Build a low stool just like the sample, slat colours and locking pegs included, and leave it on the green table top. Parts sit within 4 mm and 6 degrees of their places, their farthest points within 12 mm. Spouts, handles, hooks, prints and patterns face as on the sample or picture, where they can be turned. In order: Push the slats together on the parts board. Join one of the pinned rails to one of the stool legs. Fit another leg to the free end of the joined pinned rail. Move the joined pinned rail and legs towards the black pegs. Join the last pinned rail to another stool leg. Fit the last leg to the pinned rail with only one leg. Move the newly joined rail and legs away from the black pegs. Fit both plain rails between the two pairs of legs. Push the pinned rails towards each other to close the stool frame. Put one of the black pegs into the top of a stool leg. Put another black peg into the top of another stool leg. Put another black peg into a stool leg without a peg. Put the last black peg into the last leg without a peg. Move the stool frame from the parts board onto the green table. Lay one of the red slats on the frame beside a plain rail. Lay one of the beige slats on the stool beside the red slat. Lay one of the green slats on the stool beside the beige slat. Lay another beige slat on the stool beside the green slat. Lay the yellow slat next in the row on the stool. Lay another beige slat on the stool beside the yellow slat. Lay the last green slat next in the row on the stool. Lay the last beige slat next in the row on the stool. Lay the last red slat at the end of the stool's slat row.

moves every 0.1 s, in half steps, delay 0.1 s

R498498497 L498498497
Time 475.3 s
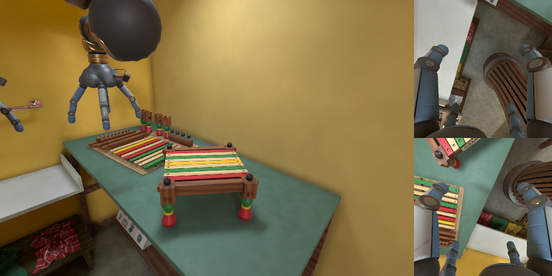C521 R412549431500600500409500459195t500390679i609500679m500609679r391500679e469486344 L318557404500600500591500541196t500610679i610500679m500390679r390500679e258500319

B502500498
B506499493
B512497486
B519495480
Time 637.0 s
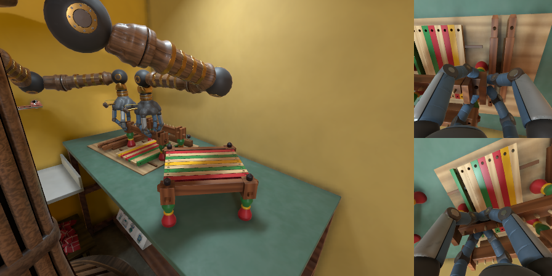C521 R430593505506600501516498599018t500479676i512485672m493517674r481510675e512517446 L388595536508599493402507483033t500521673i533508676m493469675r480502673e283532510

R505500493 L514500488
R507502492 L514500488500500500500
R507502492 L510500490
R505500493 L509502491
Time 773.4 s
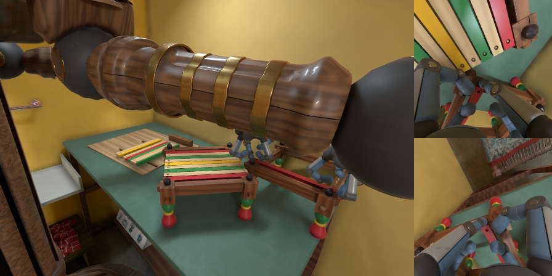C521 R606589381507600506408504540014t500501678i534500632m500534632r466500632e541508291 L550589433511598514454493588015t500500679i534500632m500466632r466500632e445512463

R507504492 L487502505
R515500482t500510493 L477498515
R515488482t500509493 L475488516t500493495
R511476487t500498501 L481478511t500502502
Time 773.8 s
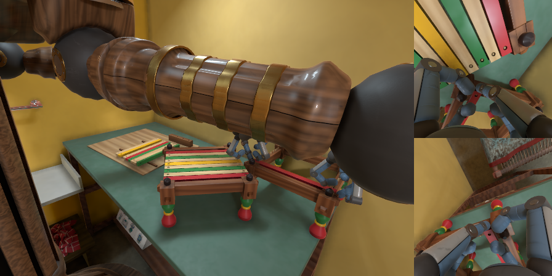C521 R609589378506600506408503539002t500513671i534500632m500534632r466500632e541509291 L546588436512598513454494589003t500488671i534500632m500466632r466500632e442512469

R497468499t500490507e506480506 L496470497t500510506
R484466511t500488508 L512466484t500511506e517482470
R469478526 L526476472t500508504e528482448
R461494533t500496502 L535492464e534494430
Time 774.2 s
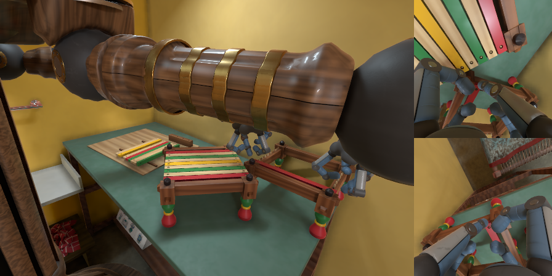C521 R606583380506600506408503539013t500502678i534500632m500534632r466500632e541504291 L549582434512598513454494589014t500499678i534500632m500466632r466500632e444508465

R471508523 L522512474e524508448
R489514509 L504520491
R497516502 L496522500
R496516500 L496516500
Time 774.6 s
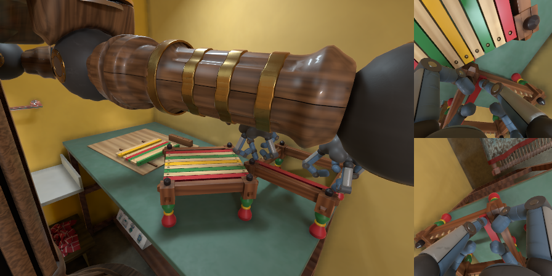C521 R603585383507600506408504539014t500501678i534500632m500534632r466500632e542506292 L552585430511598513454493589014t500499678i534500632m500466632r466500632e447510459

R496518500 L497516499t500501501
L498516497
Rt500498501
R495516503 Lt500505503
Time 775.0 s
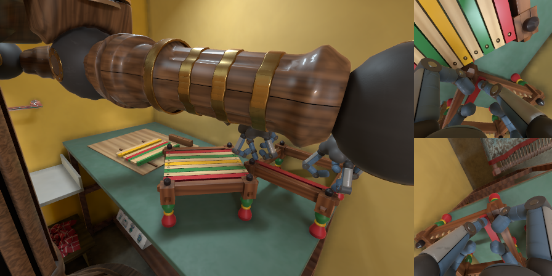C521 R603585383507600506408504539013t500502678i534500632m500534632r466500632e542506292 L552585431512598513454493589012t500497677i534500632m500466632r466500632e447510459

R495514503 L500512496t500506503
R495502503t500496502 L498500497497500499500t500506504
R491486505501498502500 L493486499496500497500t500506504
R482464521501494502500 L472466511499494498500
R466448542502488499500t500499500 L445450521501488497500e476474555
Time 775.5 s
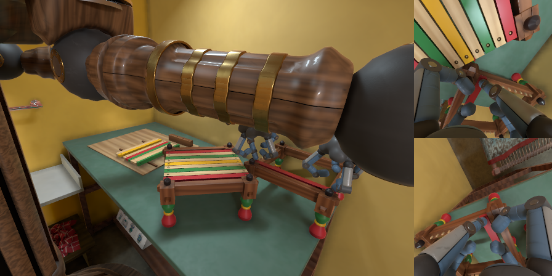C521 R603584384506600506408503538016t500499679i534500632m500534632r466500632e542505292 L552584431512599512454495588018t500503681i534500632m500466632r466500632e445509463

R446462567502482499500t500501499 L414464534499482498500t500498498e454482583
R433486585500476500500t500502499e527498544 L390488545500476500500t500497498e441496592
R431502598500472500500e533504555 L385502548501474502500e439508584
R431504598502472499500e532506558 L387504544499474503500e439508575
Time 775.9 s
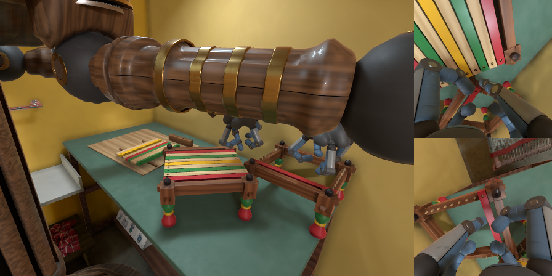C521 R591577401506600508403504523015t500500679i534500632m500534632r466500632e547502301 L532578439512598515440495580016t500501679i534500632m500466632r466500632e432506484

R427506595503472501500e532510565 L388508542499474503500e438512569
R427500595503472501500e533508571 L390504541499474503500e437510563
R426500596502474499500e529510577 L393502542499474503500e435506559
R427500598502474499500e529512585 L396502540501474502500e439508550
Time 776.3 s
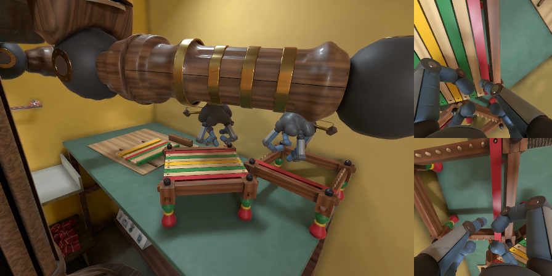C521 R575579423504599510400504502015t500500678i534500632m500534632r466500632e553504316 L508579448509598517426496567015t500500679i534500632m500466632r466500632e416508501

R425500599503474501500e525510587 L400502538502474503500e438508546
R425502595503474501500e522510589 L401504537500474504500e440508540
R425502595503476501500e518510593 L405504535499474503500e436506540
R425500595503476501500e513512598 L407504534499476503500
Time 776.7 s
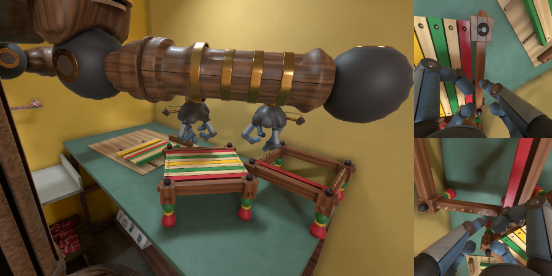C521 R559580445502599511402504482015t500500678i534500632m500534632r466500632e558505336 L487580457505598519414495551015t500500679i534500632m500466632r466500632e400509511

R423500596502476499500e510506600 L410502532502476503500
R422502594502476499500e505506603 L412504531502476503500
R421502592503476501500e499510601 L415506532499476503500
R421500592503476501500e494512600 L416504531499476503500
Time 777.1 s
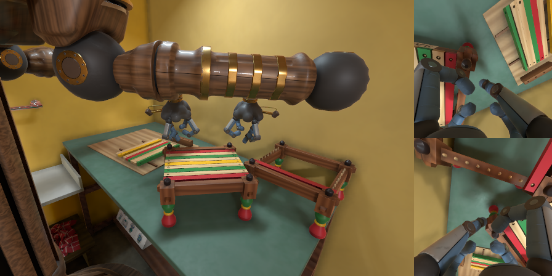C521 R542580467500599512407504464015t500500678i534500632m500534632r466500632e560505359 L467581464501598520406494535015t500500679i534500632m500466632r466500632e385511519

R417506590503476501500e488514603 L417508528501476502500e437488522
R416508588504476500500e482514604 L419510527501476502500e435464523
R415512586504476500500e477518602 L420512524501478502500e435482518
R413512583503478501500e470516606 L421514523501478502500e433506515
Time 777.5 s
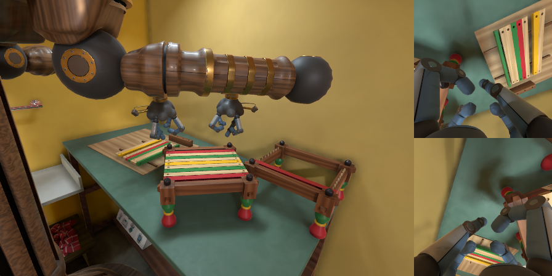C521 R524582487497599513415504447015t500500678i534500632m500534632r466500632e556508381 L449583471497598520402494517015t500500679i534500632m500466632r466500632e370507524

R411516582502478499500e465516602 L423520522499478503500e433512512
R410520580503478501500e461520598 L425520521499478503500
R408522577503478501500e456520593 L426522519501478502500
R407524572503478501500e450520592 L426528516501480502500
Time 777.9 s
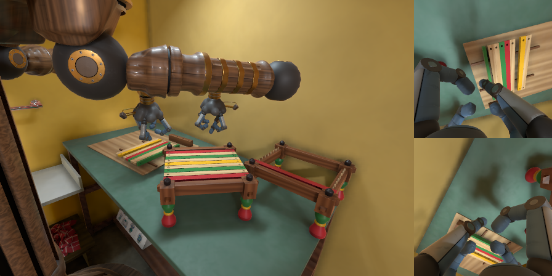C521 R504586506494599512426504433015t500500678i534500632m500534632r466500632e547511404 L433588476493598519400493500015t500500679i534500632m500466632r466500632e354509526

R405528569504478500500e445522590 L426530516501480502500
R405530569504480500500e440522589 L428532515501478502500
R405530567503480501500e435522584 L431532516501480502500
R404532565503478501500e430524580 L433532515501480502500
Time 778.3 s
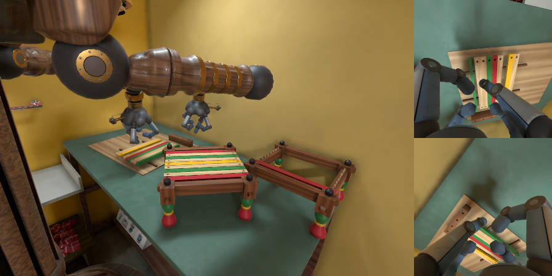C521 R483593522492599512438504422015t500500678i534500632m500534632r466500632e534515423 L416595480490598518402492484015t500500679i534500632m500466632r466500632e338514526

R404530565503478501500e423522580 L435530515501480502500
R404530565503480501500e417524576 L437532514499480503500
R403530563503480501500e410522573 L437532514499480503500
R402530562504480500500e405522569 L438530516501480502500
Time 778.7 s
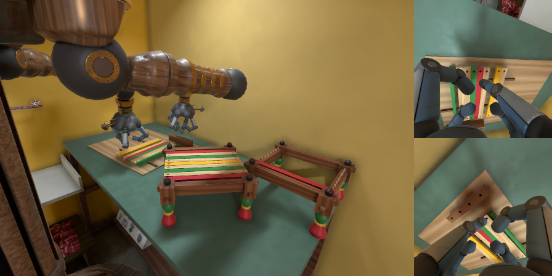C521 R461601537489599511452504412015t500500678i534500632m500534632r466500632e516519440 L402602484486598516405491469015t500500679i534500632m500466632r466500632e322517523

R403530561504480500500e400522563 L441530517501480502500
R405530560503480501500e391522559 L443530518501480502500
R411526554503482501500e391518551 L449528515501482502500
R421522547504484503500e401516539 L455524514500484500500
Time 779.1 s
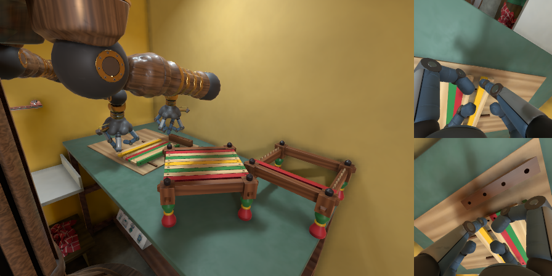C521 R439608552487599509467504406015t500500678i534500632m500534632r466500632e492523454 L388610488482597514411491455015t500500679i534500632m500466632r466500632e307519519

R445514533505490502500 L469516510500490500500
R469508518504494500500 L482508505501494502500
R490502506
hold
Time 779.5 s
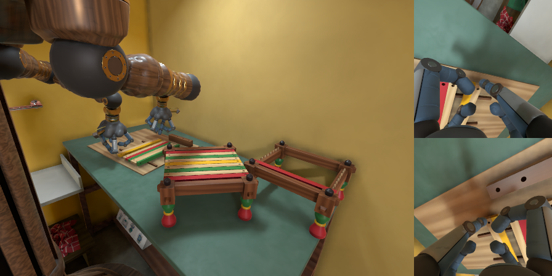C521 R428611558486599509474505404015t500500678i534500632m500534632r466500632e481525458 L382613490481597513415490448015t500500679i534500632m500466632r466500632e301520517

hold
hold
R503506498 L498502501
R506516499500502500500 L498508501502500499500
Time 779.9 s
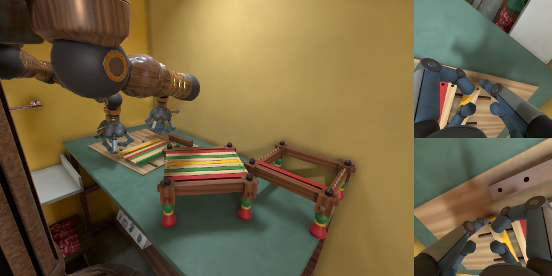C521 R428611559486598510474506404015t500500678i534500632m500534632r466500632e482525457 L382613490481597513415490448015t500500679i534500632m500466632r466500632e301520517

R505526497 L501518502503502501500
R504532495 L501524502
R504530495 L500524500
R502520495 L502518499
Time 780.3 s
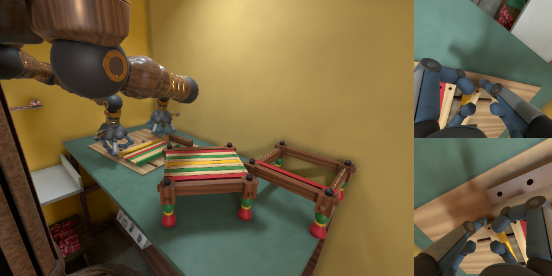C521 R429618559486599510473506404015t500500678i534500632m500534632r466500632e480529457 L382618491480597514415490449015t500500679i534500632m500466632r466500632e302523516

R496506493 L504510503
R494500490 L506502506
R494498485 L508498507
R494498485e503496498 L508498507
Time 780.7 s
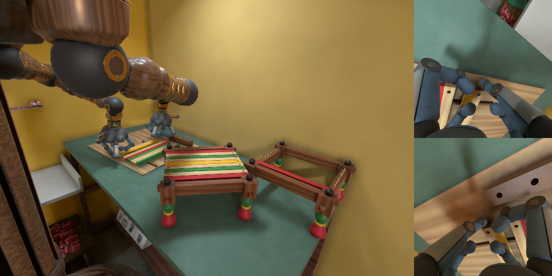C521 R428620557486599510473506404015t500500678i534500632m500534632r466500632e481530456 L383620493481597514415490449015t500500679i534500632m500466632r466500632e303524517

R493498488 L506498506
R495494491 L505496504
R496484493 L504484503t500498499
R501470493 L503470501t500496498
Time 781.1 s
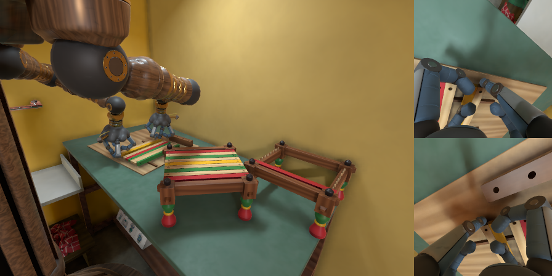C521 R428619556486599510473506404018t500497680i534500632m500534632r466500632e483528456 L384619494480597514415490449018t500503681i534500632m500466632r466500632e303523517

R518452483500504500500t500504498 L512452493502504499500t500495497
R539440467500510500500t500505497 L523440485502508499500t500494497e524468514
R564438451499514503500t500506497 L538438479500514500500t500494497e543468520
R583440440499518503500t500507497e599472456 L551440472500518500500t500493496e558474522
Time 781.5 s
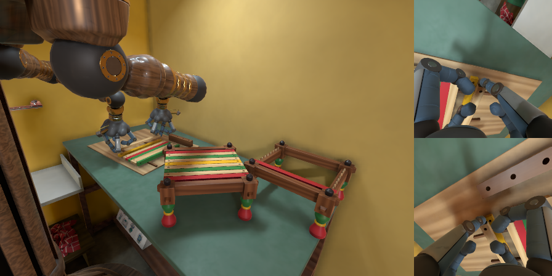C521 R433609551487598512468507406019t500496680i534500632m500534632r466500632e497523451 L387609492482597515412491453018t500503681i534500632m500466632r466500632e308517520

R589444434498518501500t500508496e597472448 L555442472500520500500e567476522
R588442432498518501500e591474445 L555444472501520502500t500493496e570474523
R585444430497520502500t500506496e584474442 L555444472502520499500t500493496
R585444430497520502500t500508496e578474438 L555442472502520499500t500492495
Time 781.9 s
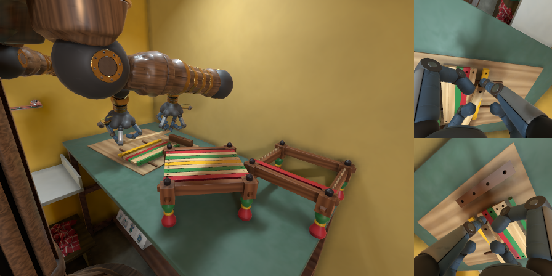C521 R454596538488598514454507412017t500497680i534500632m500534632r466500632e520516437 L399597486483597517406490467017t500502680i534500632m500466632r466500632e323511524

R584448428497518499500t500509495e571480435 L558446472500520500500
R588452428497518499500e568480430 L562452472500522500500t500492495
R589460425497520502500e566480425 L565458473502522499500e585442505
R588464424497522502500t500509494e563480419 L565462473502522499500t500491495e583432504
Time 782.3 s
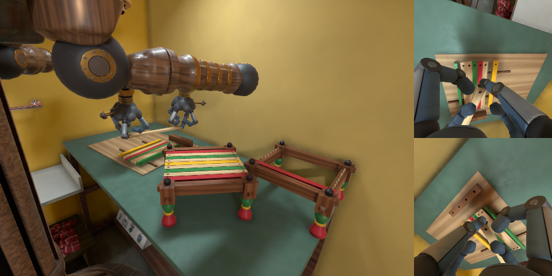C521 R474585522491598515441507420017t500498680i534500632m500534632r466500632e537511420 L411586480486597520402490482017t500502679i534500632m500466632r466500632e340502527

R589468421498522501500t500510494e555486419 L570466473500522500500e580456499
R580476426498520501500e547492421 L564472476499520498500t500491495
R545486454 L542482486501512497500t500490495
R510494485t500510494
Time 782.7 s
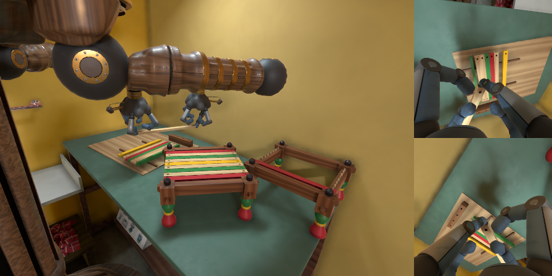C521 R493580506493598517429507430016t500499679i534500632m500534632r466500632e548508402 L424579474489597522401490497016t500502679i534500632m500466632r466500632e354496526

hold
R489498501498500501500t500511494
R491498500498500501500 L502498499t500491495
Rt500511493
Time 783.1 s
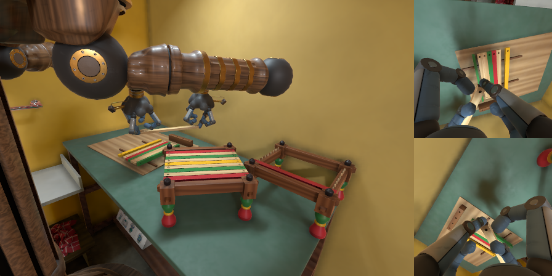C521 R494579506493598516428506430016t500499680i534500632m500534632r466500632e548508402 L424579474490597522401490497017t500502680i534500632m500466632r466500632e355496526

Rt500511493 Lt500491495
R513496482500504500500 L519496494500506500500t500490494
R550488449498514501500 L549490484499516498500t500489493
R579486424499520503500e535496414 L570486477501522497500t500490494
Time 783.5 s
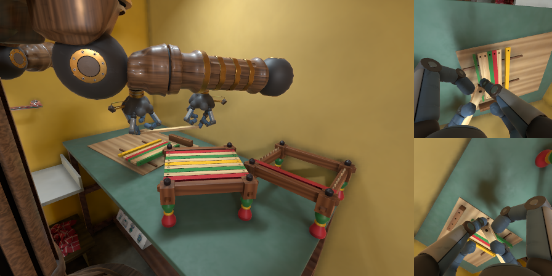C521 R497579503494599516426507433015t500500679i534500632m500534632r466500632e551508396 L427579473490597522401490501017t500502680i534500632m500466632r466500632e359496526

R586490416499522503500e536492400 L578488472502522499500t500489493
R585494414498522501500e530496398 L580492471502524499500t500488493
R583496415498522501500e522504401 L580494476501524497500t500488492
R580494418498524501500e517498403 L581492478500524496500
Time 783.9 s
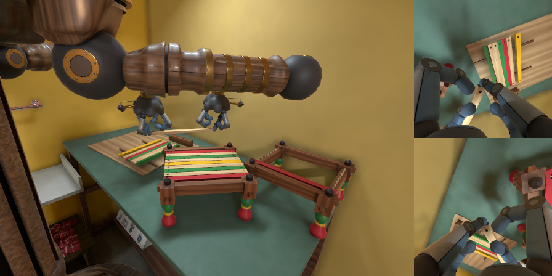C521 R518577484496598517416506447015t500500679i534500632m500534632r466500632e558506372 L444577467494597524402489519017t500502680i534500632m500466632r466500632e376495522

R578496418498524501500e512500402 L582496475500524496500t500488492
R579496415498522501500e506504400 L584496474501524497500
R579494412498522501500t500511493e501500403 L587492475501524497500t500487492
R578500413498524501500t500512493e497502408 L589496475500526496500
